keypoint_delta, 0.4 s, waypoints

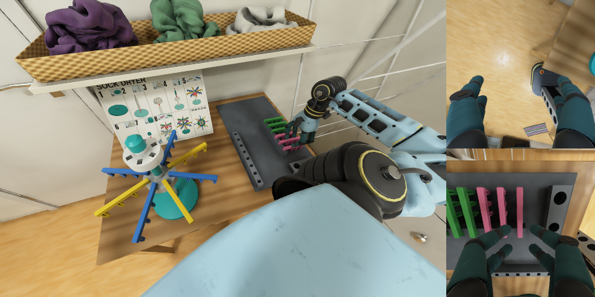R 291 470 385, -7 100 -3, 32 -1 -95, 28, tips 18 -22 131, 19 22 131, -19 22 131, -19 -22 131. L -484 335 -68, 0 100 0, 79 0 62, 112, tips 19 66 131, 19 -66 131, -19 -66 131, -19 66 131. Base. Head -38 54. Camera 572, 0 81 59, 100 0 0

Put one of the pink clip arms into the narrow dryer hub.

R518537507500500506502501497t500501500i500500500m500500500r500500500 L500500500499501500499500500 B500500500
